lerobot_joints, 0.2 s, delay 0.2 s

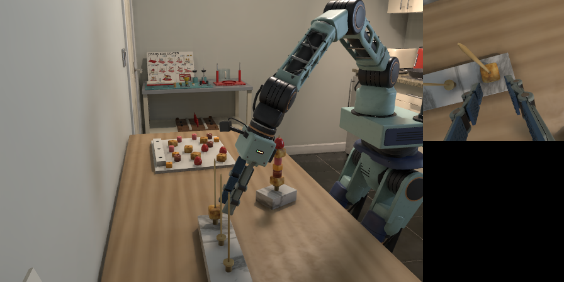R joints -37 55 1 68 -25 40 56, 638 383 94, 41 -1 -91, -1 -100 0, 44. Torso joints 405. Base. Camera 794 1160 504, -14 -94 -31, -99 15 -1
{"j1.pos": -37.4, "j2.pos": 55.4, "j3.pos": 1.1, "j4.pos": 68.3, "j5.pos": -25.0, "j6.pos": 39.9, "j7.pos": 55.6, "grip.pos": 32, "t1.pos": 405.0, "forward.pos": 0.0, "left.pos": 0.0, "turn_left.pos": 0.0}

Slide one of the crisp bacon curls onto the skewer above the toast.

{"j1.pos": -35.5, "j2.pos": 46.0, "j3.pos": -1.5, "j4.pos": 82.2, "j5.pos": -24.0, "j6.pos": 36.7, "j7.pos": 58.5, "grip.pos": 26, "t1.pos": 404.9, "forward.pos": 0.0, "left.pos": 0.0, "turn_left.pos": 0.0}
